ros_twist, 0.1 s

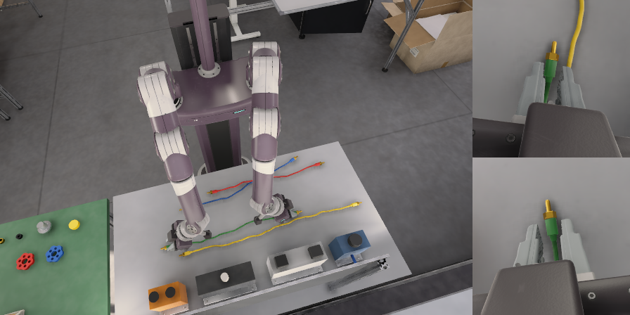R 502 -292 35, -2 -59 -81, -100 -1 3, 23. L 496 188 36, -1 57 -82, 100 2 0, 18. Base. Camera 821 -66 1073, -52 8 -85, 23 97 -5

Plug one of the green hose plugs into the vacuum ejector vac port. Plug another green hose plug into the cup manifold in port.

right_twist: {linear: {x: 0.001, y: -0.033, z: -0.038}, angular: {x: 0.00, y: 0.00, z: 0.00}}
right_gripper: {position: 0.023}
left_twist: {linear: {x: -0.005, y: 0.028, z: -0.037}, angular: {x: 0.00, y: 0.00, z: 0.00}}
left_gripper: {position: 0.018}
cmd_vel: {linear: {x: 0.000, y: 0.000}, angular: {z: 0.00}}
